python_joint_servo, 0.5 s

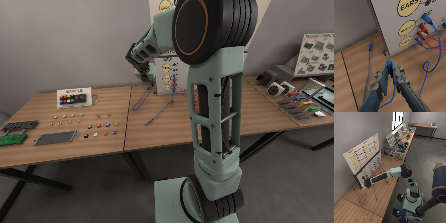R joints -8 22 18 97 -46 42 68, 634 141 188, 56 -16 -81, -25 -97 3, 13. Torso joints 237. Base. Head -7 47. Camera -1 125 593, 67 -9 -73, -13 -99 0
arm.servo_j([-0.146, 0.388, 0.318, 1.701, -0.807, 0.728, 1.179])
arm.gripper.move(0.013)
torso.move(0.237)
base.move(0.000, 0.000, 0.000)
head.move(-0.127, 0.825)

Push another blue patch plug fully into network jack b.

arm.servo_j([0.261, 0.163, 0.422, 1.837, -0.326, 0.577, 0.411])
arm.gripper.move(0.000)
head.move(-0.127, 0.824)
